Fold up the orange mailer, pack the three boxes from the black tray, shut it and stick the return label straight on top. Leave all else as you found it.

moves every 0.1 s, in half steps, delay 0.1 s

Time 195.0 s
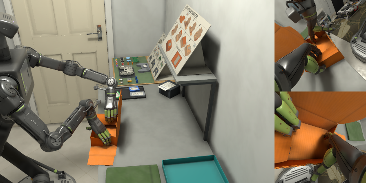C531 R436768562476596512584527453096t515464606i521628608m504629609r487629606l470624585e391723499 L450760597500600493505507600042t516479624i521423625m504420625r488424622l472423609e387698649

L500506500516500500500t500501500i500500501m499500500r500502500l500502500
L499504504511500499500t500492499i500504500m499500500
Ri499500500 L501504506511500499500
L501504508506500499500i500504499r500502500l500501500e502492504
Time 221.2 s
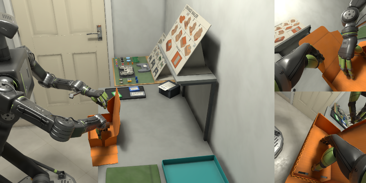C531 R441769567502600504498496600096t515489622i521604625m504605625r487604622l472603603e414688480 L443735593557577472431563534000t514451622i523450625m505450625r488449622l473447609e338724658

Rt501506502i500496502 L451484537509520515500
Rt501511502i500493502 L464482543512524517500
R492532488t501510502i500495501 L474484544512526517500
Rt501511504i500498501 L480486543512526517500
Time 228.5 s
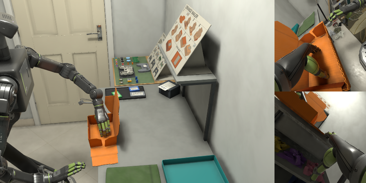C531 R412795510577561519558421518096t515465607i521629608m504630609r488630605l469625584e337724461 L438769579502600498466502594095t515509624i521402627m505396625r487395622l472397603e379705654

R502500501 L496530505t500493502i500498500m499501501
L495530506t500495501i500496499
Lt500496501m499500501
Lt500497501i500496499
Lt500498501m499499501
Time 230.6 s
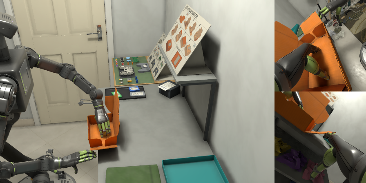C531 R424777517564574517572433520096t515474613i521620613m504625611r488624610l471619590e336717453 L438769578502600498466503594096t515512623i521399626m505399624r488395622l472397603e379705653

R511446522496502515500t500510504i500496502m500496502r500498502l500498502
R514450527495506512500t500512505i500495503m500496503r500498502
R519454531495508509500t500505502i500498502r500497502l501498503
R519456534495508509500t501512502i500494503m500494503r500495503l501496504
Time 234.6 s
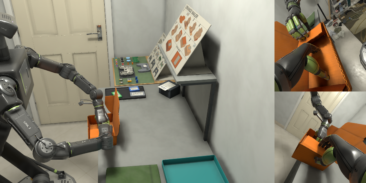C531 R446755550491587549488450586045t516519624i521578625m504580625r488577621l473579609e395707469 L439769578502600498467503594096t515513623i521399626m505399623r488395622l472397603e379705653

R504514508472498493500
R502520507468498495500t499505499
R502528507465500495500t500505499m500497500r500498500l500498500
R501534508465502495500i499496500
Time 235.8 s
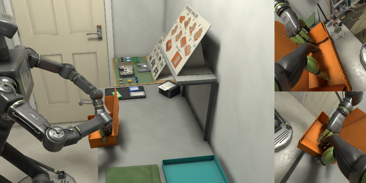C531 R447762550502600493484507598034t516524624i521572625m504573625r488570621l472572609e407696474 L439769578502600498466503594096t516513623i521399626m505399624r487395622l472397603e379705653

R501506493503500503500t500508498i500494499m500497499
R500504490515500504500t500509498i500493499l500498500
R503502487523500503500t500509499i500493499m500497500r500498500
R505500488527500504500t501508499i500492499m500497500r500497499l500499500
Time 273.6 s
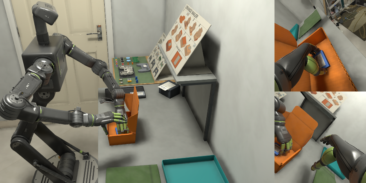C531 R467722528548585521578447533096t515490624i521604625m504604625r487605622l472603603e368655477 L467768576500600500480500598069t515492625i521407627m504408625r488408621l472394600e431706666

Lt500501500i500499500m500499500r500499500l500499499
Lt500503500i500497500m500497500r500497500l500497498
Lt500504500i500496500m500495500r500495500l500495496
Lt500515499i500489496m500490500r500491500l500493495
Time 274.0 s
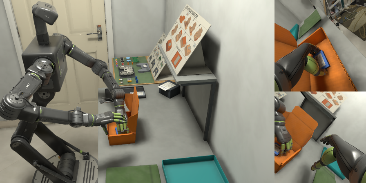C531 R467722528548585521578447533096t515490624i521604625m504604625r487605622l472603603e368655477 L467768576500600500480500598075t515495624i521404627m504406625r488406621l472392599e431706666

Lt500513499i500492497m500495500r500494500l500497498
Lt500508500i500496499l500501502
L499492502i500502501l500505504
L493456502500498500500i500505501l500507505
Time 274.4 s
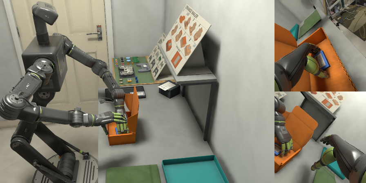C531 R467722528548585521578447533096t515490624i521604625m504604625r487605622l472603603e368655477 L467768576500600500480500598096t515508624i521395624m504399625r488399621l472389597e431706666

L488416505500494500500t500498500l499504503
L480400515498488499500t500499500l500508505
L473404530500484500500l501506504
L470432558500482500500l501504503
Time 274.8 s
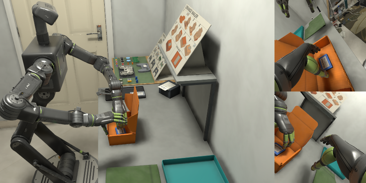C531 R467722528548585521578447533096t515490624i521604625m504604625r487605622l472603603e368655477 L464751578500600499474501596092t515507624i521400625m504400625r488399621l471397603e434702672

L470460584500482500500
L470480600502484501500
L469490604502486501500e469492594
L470494605502486501500
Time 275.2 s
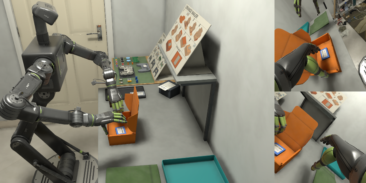C531 R467722529548585521578447534096t515490624i521604625m504604625r487605622l472603603e368655477 L458742596501600500461501592092t515507624i521400625m504400625r488399621l472401605e431700690

L473494605500486503500l500499499
L491494602
L513498601502500501500t500499500
L536502595500508500500
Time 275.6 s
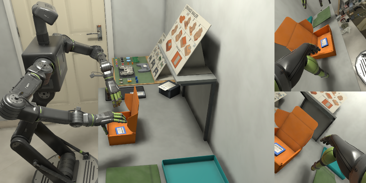C531 R467722529548585521578447533096t515490624i521604625m504604625r487605622l472603603e368655477 L455741619501600500454501589092t515507624i521400625m504400625r488399621l473403606e420697711

L556504590500514500500m500501500r500501500l499497499
L564504586500516500500
L564504586500518500500
L561504586500518500500
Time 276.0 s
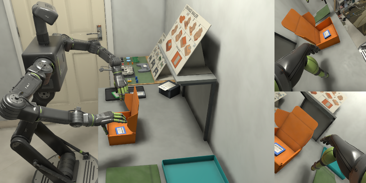C531 R467722529548585521578447533096t515490624i521604625m504604625r487605622l472603603e368655477 L467742639500600500464501593091t515506624i521400625m504400625r488400621l472400605e415690721

L561504586500516500500t500499500i500501500m500501500r500501500
L562502585501516498500l500501500
L562502585501518498500
L564504586500518500500
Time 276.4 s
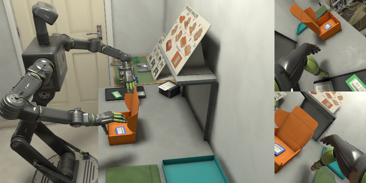C531 R467722529548585521578447534096t515490624i521604625m504604625r487605622l472603603e368655477 L481743657500600500476500597089t515505624i521401625m504401625r488401621l472401605e415688723

L562508585501518498500l500502501
L552520584501514498500
L541538583501512498500
L521562572
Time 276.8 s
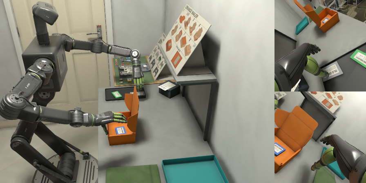C531 R467722529548585521578447533096t515490624i521604625m504604625r487605622l472603603e368655477 L494747676500600499488501599089t515505624i521401625m504401625r488401621l473403606e421688716

L504578558
L496556536
L497518513
hold
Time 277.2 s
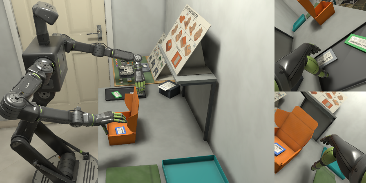C531 R467722529548585521578447534096t515490624i521604625m504604625r487605622l472603603e368655477 L495760686500600499490501599089t515505624i521401625m504401625r488401621l473403606e425692709

hold
hold
L499502502
L499504502500502500500
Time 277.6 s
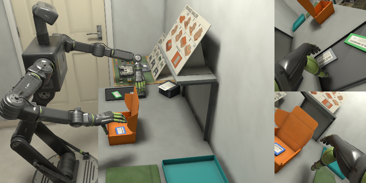C531 R467722529548585521578447533096t515490624i521604625m504604625r487605622l472603603e368655477 L495760686500600500490500599089t515505624i521401625m504401625r488401621l473403606e425692709

L499504502
L499504502
L497506503
L497506503
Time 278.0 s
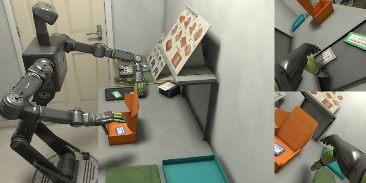C531 R467722529548585521578447533096t515490624i521604625m504604625r487605622l472603603e368655477 L495761686500600500491500600089t515505624i521401625m504401625r488401621l473403606e426692708

L499506502
L497506500
L497508500
L499508502
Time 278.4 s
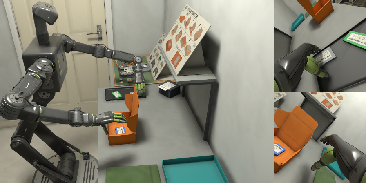C531 R467722529548585521578447533096t515490624i521604625m504604625r487605622l472603603e368655477 L495763687500600500491500600089t515505624i521401625m504401625r488401621l473403606e426693707

L499506502
L497506500
L497508500
L499508502
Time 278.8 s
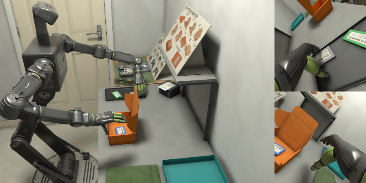C531 R467722529548585521578447533096t515490624i521604625m504604625r487605622l472603603e368655477 L495765687500600500491500600089t515505624i521401625m504401625r488401621l473403606e427694705

L499506502
L497498500i500501500
Lm500501500
L499498502
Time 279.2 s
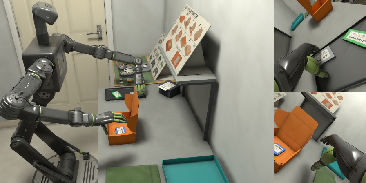C531 R467722529548585521578447533096t515490624i521604625m504604625r487605622l472603603e368655477 L495766686500600499491501600089t515505624i521401625m504401625r488401621l473403606e427694704

hold
Li500501501
hold
L497498503
L497498510500498500500
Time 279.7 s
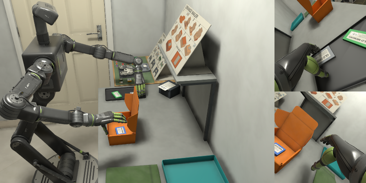C531 R467722529548585521578447533096t515490624i521604625m504604625r487605622l472603603e368655477 L495766686500600500491500600088t515505624i521401626m504401625r488401621l473403606e427694704

L496498515503498500500
L494498516
L496500515500500500500i500501500
L496500515
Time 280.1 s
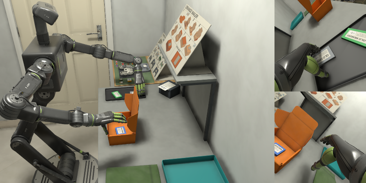C531 R467722529548585521578447533096t515490624i521604625m504604625r487605622l472603603e368655477 L495766689500600501490499599088t515505624i521402626m504402625r488401621l473403606e426694706

L497498510
L498500506
L498504499i500499500
L498506496
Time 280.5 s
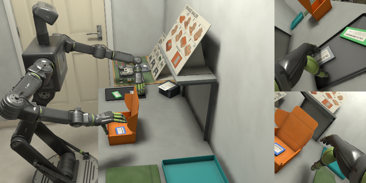C531 R467722529548585521578447533096t515490624i521604625m504604625r487605622l472603603e368655477 L495766691500600500490500599088t515505624i521402626m504402625r488401621l473403606e427694705

L498506499t500492500i500507500m500509500r500509500l500507503
L498504499t500497500i500501500m500501500r500506500l500502501
L498500496t500493501i500502500m500502500r500505500l500502501
L498498496t500488500i500505500m500503500r500504500l500502501
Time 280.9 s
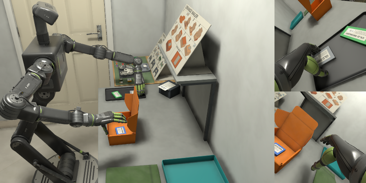C531 R467722529548585521578447533096t515490624i521604625m504604625r487605622l472603603e368655477 L495768690500600500490500599080t515500625i521405626m504406625r488407621l473407608e428694704

L498498496t500500499i500499500m500501500r500502500l500504501
L498498496t500492499i500509499m500512500r500512500l500516502
L498498496t500498499i500502499m500505500r500505500l500507501
L498498496t500495500m500505500r500505500l500505500
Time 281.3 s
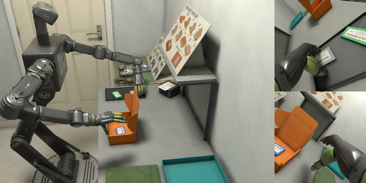C531 R467722529548585521578447533096t515490624i521604625m504604625r487605622l472603603e368655477 L495768689500600500490500600066t515493624i521411626m504412625r488414622l473417610e427694704

Lt500495500i500505500m500505500r500497500l500503500
Lt500495500l500503500
L497498500m500505500l500504500
Lt500501500i500505500m501500500l500503500
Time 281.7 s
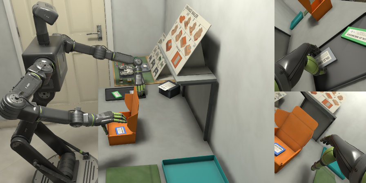C531 R467722529548585521578447533096t515490624i521604625m504604625r487605622l472603603e368655477 L495768689500600500490500599056t515488624i521416625m504417625r488414622l473421610e427694704

Li500505500l500503500
L497492500t500499500i500501500l500498500
L494474501t500492500i500501500m500502500r500501500
L491454495t501485499i500504500m499504500
L482434480500498500500t501484498i500507499m499504499r500502500
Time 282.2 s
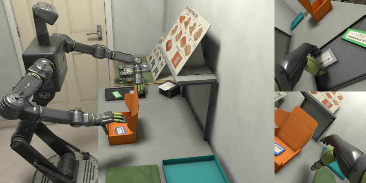C531 R467722529548585521578447533096t515490624i521604625m504604625r487605622l472603603e368655477 L495764688500600501490499599052t515486624i521419625m505418625r488414622l473421610e426694706

L472424464t501487498i500509499m500506499r500502500l500503500
L457438442499494502500t499501501i500504500m500504500r500505500e458484554
L445462421499490502500t499502502i500504501m500504501r500505500l500503500e458490545
L437476412497488500500t499502502i500503501m500504501r500505500l500504500
